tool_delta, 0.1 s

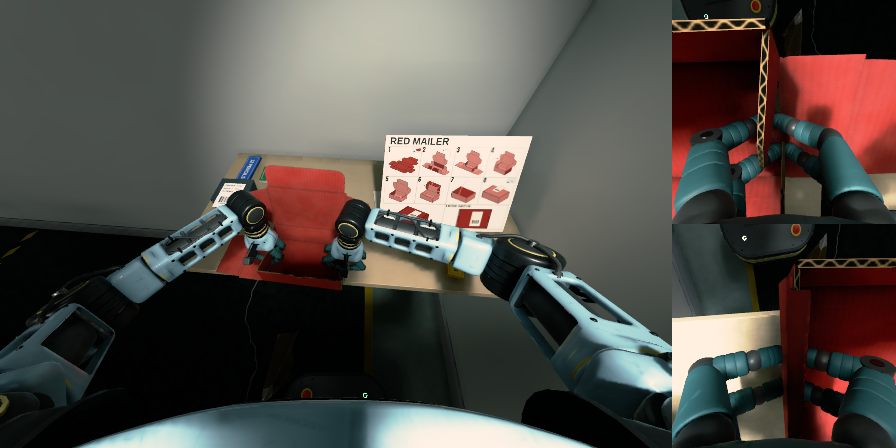R 23 600 316, -7 100 2, -99 -7 14, 2, tips 19 -6 106, 19 13 106, -19 13 107, -19 -5 106. L -205 606 349, 1 100 0, -99 1 17, 0, tips 18 -5 124, 19 -19 125, -19 -8 125, -19 7 125. Base. Head 0 52. Camera 618, 0 79 62, 100 0 0

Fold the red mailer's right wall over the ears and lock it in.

R500497512512500500498t500508496i500484487m500484486r500514488 L501500511499501500500t500491494i500504500m500503500r500495499 B500500500
